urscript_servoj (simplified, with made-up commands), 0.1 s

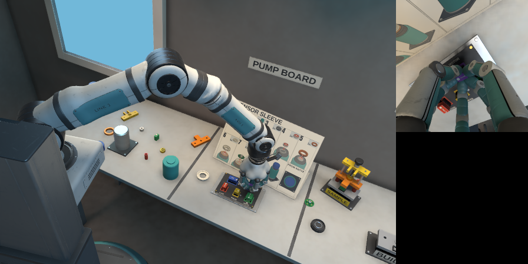R joints 66 60 76 4 42 128, 335 -582 801, 6 -2 -100, -96 28 -6, 8, tips 0 -13 146, 14 -3 145, 6 10 145, -6 10 145, -15 -4 146. Torso joints 703. Base. Camera -483 -491 1754, 74 11 -67, 21 -98 6
servoj([1.1455, 1.0396, 1.3317, 0.0630, 0.7300, 2.2302])
rq_move(242)
set_thumb([0.000, -0.013, 0.146])
set_index([0.014, -0.003, 0.145])
set_middle([0.006, 0.010, 0.145])
set_ring([-0.006, 0.010, 0.145])
set_little([-0.015, -0.004, 0.146])
set_torso([0.703])
set_base([0.000, 0.000, 0.0000])

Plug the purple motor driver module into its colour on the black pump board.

servoj([1.1467, 1.0634, 1.3242, 0.0632, 0.7181, 2.2288])
rq_move(227)
set_thumb([0.000, 0.011, 0.129])
set_index([-0.017, 0.005, 0.120])
set_middle([-0.011, -0.015, 0.120])
set_ring([0.012, -0.016, 0.120])
set_little([0.018, 0.006, 0.121])
set_base([0.000, 0.000, 0.0001])
